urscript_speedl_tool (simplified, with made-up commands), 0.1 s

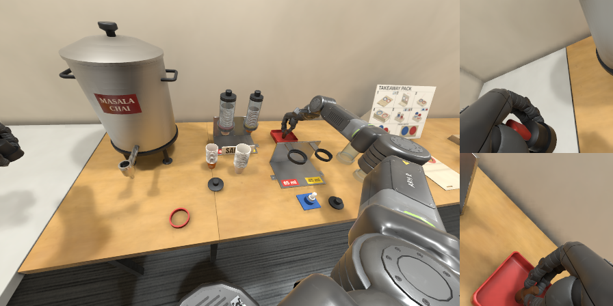R 334 447 651, 0 100 0, -36 0 93, 4, tips 15 35 124, 24 54 126, 6 55 126, -10 43 56, -22 42 51. L -479 284 246, 0 100 0, 57 0 -82, 36, tips 13 -20 124, 23 -71 125, 6 -71 125, -10 -43 56, -22 -41 51. Head -32 36. Camera 498, 6 70 72, 100 -9 0

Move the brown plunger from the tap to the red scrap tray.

right: speedl(in_tool([0.000, 0.000, 0.000, 0.00, 0.00, 0.00]), a=5)
right: rq_move(246)
right: set_thumb([0.009, -0.031, 0.010])
right: set_index([0.008, 0.030, 0.010])
right: set_middle([0.000, 0.029, 0.009])
right: set_ring([0.000, 0.000, 0.000])
right: set_little([0.000, 0.000, 0.000])
left: speedl(in_tool([0.000, 0.000, 0.000, 0.00, 0.00, 0.00]), a=5)
left: rq_move(200)
left: set_thumb([0.000, 0.000, 0.000])
left: set_index([0.000, 0.000, 0.000])
left: set_middle([0.000, 0.000, 0.000])
left: set_ring([0.000, 0.000, 0.000])
left: set_little([0.000, 0.000, 0.000])
set_head([0.00, 0.00])
